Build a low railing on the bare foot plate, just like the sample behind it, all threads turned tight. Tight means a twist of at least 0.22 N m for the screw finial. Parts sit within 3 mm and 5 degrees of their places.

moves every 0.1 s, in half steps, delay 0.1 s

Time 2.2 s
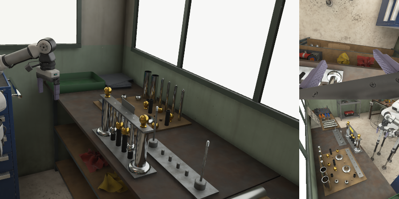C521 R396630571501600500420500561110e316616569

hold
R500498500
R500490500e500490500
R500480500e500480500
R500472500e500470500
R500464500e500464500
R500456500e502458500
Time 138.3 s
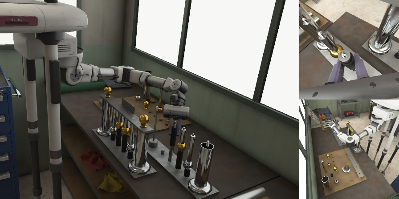C521 R542649534494571430400501510024e479616637

R500584500
R500564502
R500544500
R500522500
hold
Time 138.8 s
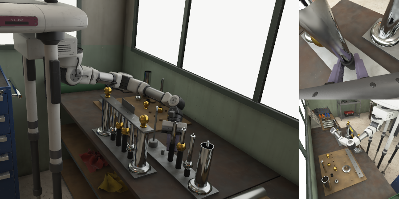C521 R542670534494571430400501510024e477626636

hold
hold
hold
hold
R500502500500500500529
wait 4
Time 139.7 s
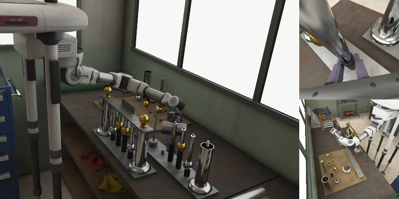C521 R542670534494571430400501510030e477627636

hold
hold
hold
R500480500
R500442500
R500410500
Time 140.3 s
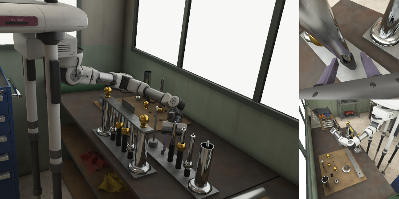C521 R542669534494571430400501510053e477626636

R500394500
R500390500
R500388500
R501390508500494502500
R502396523500482500500
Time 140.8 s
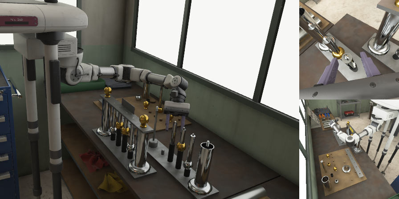C521 R542642534494571430400501510053e479612638

R501418549500472500500
R500450579498466500500
R498486599498464500500
R499518606500464500500
R499536606500464500500
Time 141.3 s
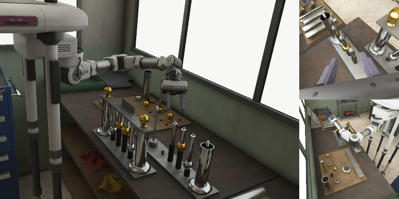C521 R542624550512571430401501485053e467603648

R499540606500462500500
R497540607500462500500
R497540607500462500500
R497540607500464500500
R499540608500464500500
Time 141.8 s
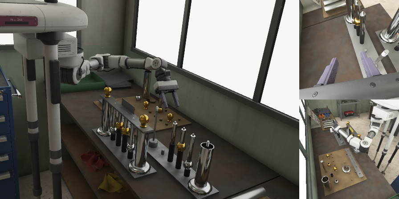C521 R541634578535570438412501452053e443607659

R497540607500462502500
R496538609500462500500
R496540609500462500500
R496540609502462500500
R496540609502462500500
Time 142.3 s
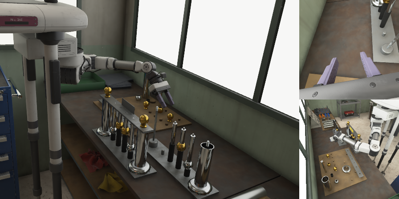C521 R540645608554570453434501425053e422611663

R494538611500464500500
R494538611500464500500
R494540611500462500500
R494540609500462500500
R494540611500462500500
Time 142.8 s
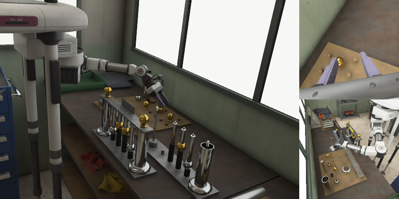C521 R539655637566570474463501407053e409613662

R492538610502462500500
R493536606502464500500
R493534596500468500500
R493530580500472500500
R496518554500480500500
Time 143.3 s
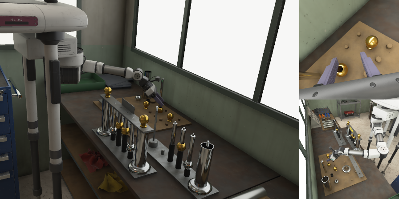C521 R537665665571570496494501400053e405615661

R500508524
hold
hold
hold
hold
R498530500
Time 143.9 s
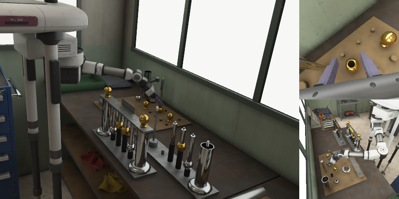C521 R537668672571570503503501400053e405616661

R496558499
R498562500
R500546500
R500524500
hold
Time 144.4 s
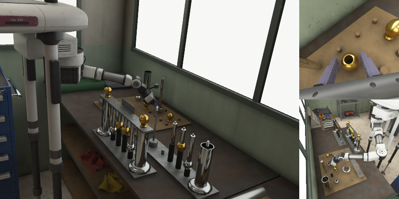C521 R536679672571570503503501400053e405622660

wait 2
R500500500500500500460
R500500500500500500460
R500500500500500500460
hold
R500500500500500500460
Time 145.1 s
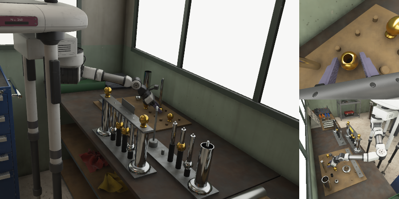C521 R536680672571570503503501400042e405623660

R500500500500500500490
R500488500500500500490
R500468500500500500490
R502444490502506500500
R503422472502514502500
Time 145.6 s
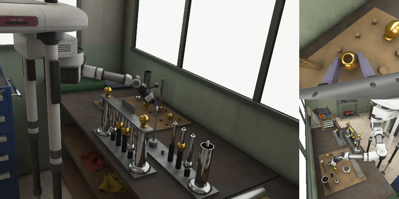C521 R536676672571570502503501400041e405621660

R504420444499522504500
R505438418499528506500
R506454399501530506500
R507460394501530506500
R508462392501530506500
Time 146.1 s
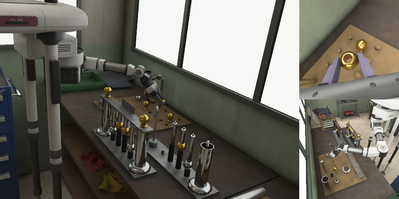C521 R538659653567573488481501402041e407611662

R506462391501530506500
R506462391501530504500
R507462394501530504500
R505462393501530506500
R505462395501530506500
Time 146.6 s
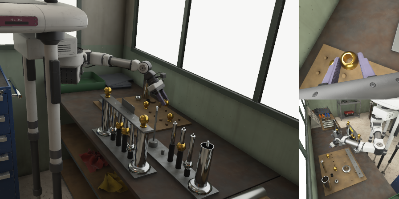C521 R539649624557577472455501411041e416604663

R505462395503530505500
R505462395503530505500
R505462393503530505500
R507460396503528505500
R505462395504528503500
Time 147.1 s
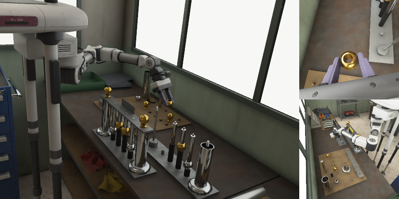C521 R541639596544581460432501426041e432597662

R505462395504530503500
R505462397503530505500
R505460397503530505500
R505462395504530503500
R505462397504530501500
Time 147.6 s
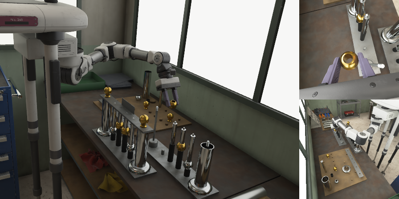C521 R542628568529583453415500447041e453589655

R505470397506530501500
R505484393506528503500
R505502395504528503500
R504520401504528501500
R503526415504524501500
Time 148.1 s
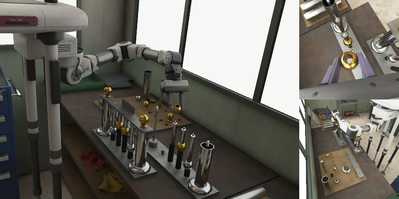C521 R543624540515586451404500472041e475584641

R502522431504518501500
R502514454502512500500
hold
hold
hold
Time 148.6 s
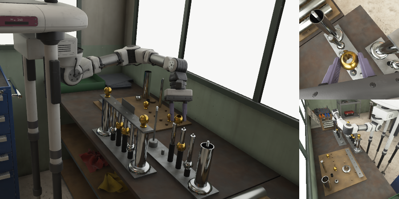C521 R544628527508587452401501484041e486586629

hold
R496510524
R492520543
R493520537
R497516516
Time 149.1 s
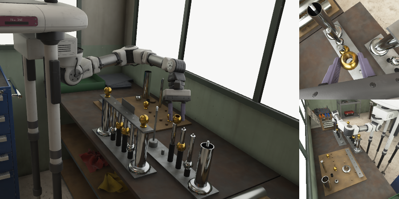C521 R543630531509587452401501484041e484588633

R499510506
R499506508498500500500
R498504510484500497500
R499504506470500495500
R502504502462500495500
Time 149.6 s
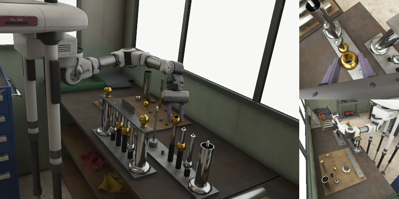C521 R542633535510583446401501484041e481591637

R500506500464500495500
R500504500478500496500
hold
hold
R500500498500500500500
